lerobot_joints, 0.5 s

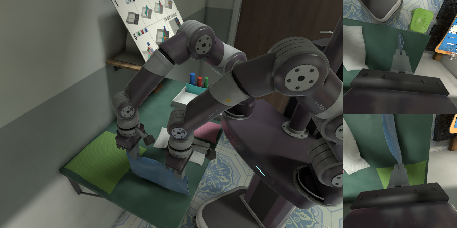R joints -3 35 7 89 0 49 54, 512 -164 130, 0 0 -100, 77 64 0, 2. L joints -32 22 17 98 0 43 -19, 397 -25 132, 0 0 -100, 78 63 0, 2. Torso joints 658. Base. Camera 565 320 704, -29 -71 -64, -92 39 -1
{"right_j1.pos": -3.1, "right_j2.pos": 35.3, "right_j3.pos": 6.7, "right_j4.pos": 88.8, "right_j5.pos": 0.2, "right_j6.pos": 49.1, "right_j7.pos": 53.6, "right_grip.pos": 2, "left_j1.pos": -32.4, "left_j2.pos": 22.4, "left_j3.pos": 16.5, "left_j4.pos": 97.9, "left_j5.pos": 0.1, "left_j6.pos": 43.2, "left_j7.pos": -18.5, "left_grip.pos": 2, "t1.pos": 658.2, "forward.pos": 0.0, "left.pos": 0.0, "turn_left.pos": 0.0}

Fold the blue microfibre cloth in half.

{"right_j1.pos": -2.9, "right_j2.pos": 34.6, "right_j3.pos": 6.2, "right_j4.pos": 88.6, "right_j5.pos": 0.8, "right_j6.pos": 50.5, "right_j7.pos": 52.9, "right_grip.pos": 0, "left_j1.pos": -32.5, "left_j2.pos": 21.9, "left_j3.pos": 15.9, "left_j4.pos": 97.6, "left_j5.pos": 0.0, "left_j6.pos": 44.8, "left_j7.pos": -18.4, "left_grip.pos": 0, "t1.pos": 658.1, "forward.pos": -0.1, "left.pos": 0.0, "turn_left.pos": 0.0}
